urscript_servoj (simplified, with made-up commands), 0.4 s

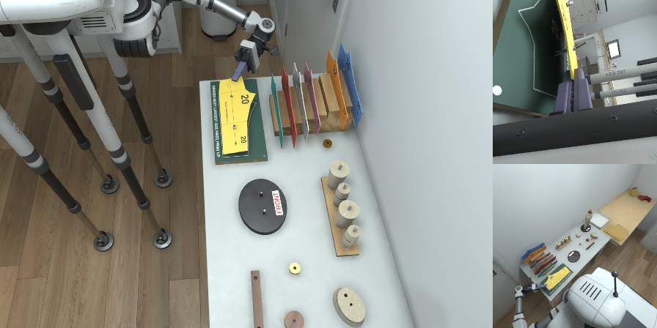R joints -83 81 111 107 25 91 24, 518 32 57, -52 -84 -17, -18 -8 98, 1. Torso joints 615. Base. Camera 463 -881 1010, 5 52 -85, 100 -9 1
servoj([-1.4489, 1.4209, 1.9357, 1.8674, 0.4429, 1.5876, 0.4151])
rq_move(253)
set_torso([0.615])
set_base([0.000, 0.000, 0.0000])

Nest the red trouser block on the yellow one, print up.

servoj([-1.4459, 1.4285, 1.9369, 1.8684, 0.4492, 1.5819, 0.4074])
rq_move(225)
